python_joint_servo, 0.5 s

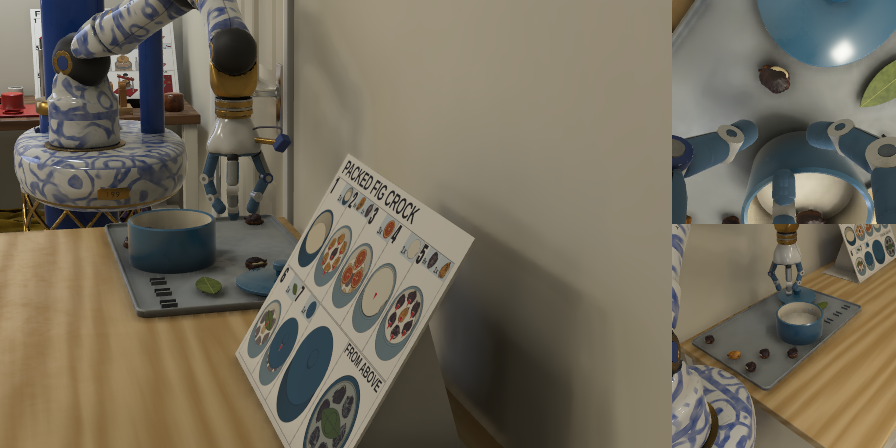R joints -43 57 -45 69 39 69 73, 603 198 907, -1 0 -100, 26 -96 0, 40, tips 0 -30 147, 23 14 147, -23 13 147. Torso joints 527. Base. Camera 2337 -142 1341, -93 27 -25, 28 96 1
arm.servo_j([-0.757, 0.991, -0.781, 1.213, 0.684, 1.204, 1.275])
arm.gripper.move(0.040)
arm.move_thumb(0.000, -0.030, 0.147)
arm.move_index(0.023, 0.014, 0.147)
arm.move_middle(-0.023, 0.013, 0.147)
torso.move(0.527)
base.move(0.000, 0.000, 0.000)

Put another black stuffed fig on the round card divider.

arm.servo_j([-0.771, 1.097, -0.867, 1.071, 0.791, 1.281, 2.008])
arm.gripper.move(0.037)
arm.move_thumb(0.000, -0.027, 0.147)
